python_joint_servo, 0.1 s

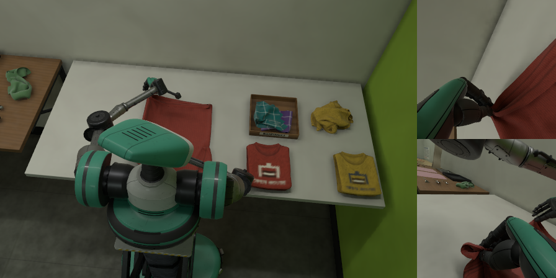R joints 42 23 -70 120 15 -52 57, 358 171 867, 0 51 -86, 79 53 31, 0, tips 13 39 125, 22 51 126, 1 51 125, -13 47 122, -27 49 109. L joints 82 17 -81 58 29 -75 39, 699 165 863, 0 49 -87, -100 0 0, 0, tips 15 -48 124, 23 -56 127, 8 -57 128, -12 -47 121, -28 -49 110. Torso joints 231. Base. Camera -514 -212 2262, 57 3 -82, 9 -100 2
right.servo_j([0.731, 0.394, -1.227, 2.103, 0.263, -0.910, 1.000])
right.gripper.move(0.000)
right.move_thumb(0.013, 0.039, 0.125)
right.move_index(0.022, 0.051, 0.126)
right.move_middle(0.001, 0.051, 0.125)
right.move_ring(-0.013, 0.047, 0.122)
right.move_little(-0.027, 0.049, 0.109)
left.servo_j([1.429, 0.289, -1.409, 1.016, 0.506, -1.314, 0.680])
left.gripper.move(0.000)
left.move_thumb(0.015, -0.048, 0.124)
left.move_index(0.023, -0.056, 0.127)
left.move_middle(0.008, -0.057, 0.128)
left.move_ring(-0.012, -0.047, 0.121)
left.move_little(-0.028, -0.049, 0.110)
torso.move(0.231)
base.move(0.000, 0.000, 0.000)

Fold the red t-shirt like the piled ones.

right.servo_j([0.719, 0.388, -1.227, 2.095, 0.246, -0.890, 1.006])
right.move_thumb(0.020, 0.081, 0.101)
right.move_index(0.018, 0.026, 0.114)
right.move_middle(0.005, 0.040, 0.120)
right.move_little(-0.028, 0.050, 0.109)
left.servo_j([1.429, 0.293, -1.415, 1.021, 0.497, -1.317, 0.681])
left.move_thumb(0.021, -0.088, 0.100)
left.move_index(0.019, -0.030, 0.114)
left.move_middle(0.005, -0.039, 0.118)
